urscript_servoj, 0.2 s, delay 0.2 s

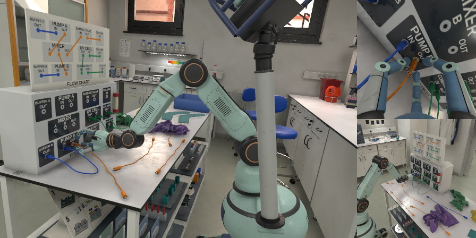R joints -18 27 110 22 -47 46, 659 150 69, 97 3 -24, 15 -87 47, 32, tips 0 -24 147, 21 12 146, -21 12 147. Torso joints 145. Base. Camera 10 928 455, 27 -93 -25, -95 -29 8
servoj([-0.3095, 0.4666, 1.9281, 0.3854, -0.8182, 0.7971])
rq_move(197)
set_thumb([0.000, -0.024, 0.147])
set_index([0.021, 0.012, 0.146])
set_middle([-0.021, 0.012, 0.147])
set_torso([0.145])
set_base([0.000, 0.000, 0.0000])

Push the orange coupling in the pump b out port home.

servoj([-0.3130, 0.4840, 1.9184, 0.3970, -0.8206, 0.7865])
rq_move(198)
set_thumb([0.000, -0.024, 0.146])
set_middle([-0.020, 0.012, 0.147])
set_base([0.000, 0.000, 0.0001])
